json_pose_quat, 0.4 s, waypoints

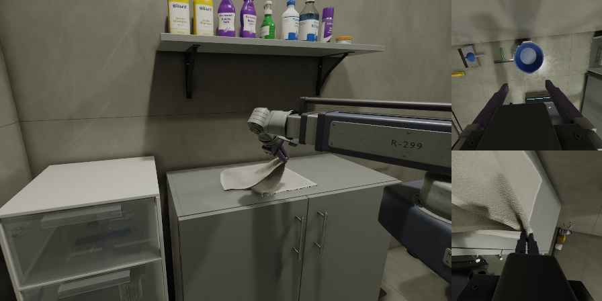R 99 -665 921, -64 -40 -66, -63 -22 75, 3. L 793 170 840, 0 0 -100, 0 -100 0, 80. Camera 561 53 1182, -30 -92 -27, -95 31 0
{"right": {"position": [0.099, -0.665, 0.921], "rotation": [0.377, 0.761, -0.499, -0.174], "gripper": 0.003}, "left": {"position": [0.793, 0.170, 0.840], "rotation": [0.000, -1.000, 0.000, 0.000], "gripper": 0.080}}

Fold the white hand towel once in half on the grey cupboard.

{"right": {"position": [0.047, -0.654, 0.889], "rotation": [0.254, 0.831, -0.451, -0.202], "gripper": 0.001}, "left": {"position": [0.793, 0.170, 0.839]}}
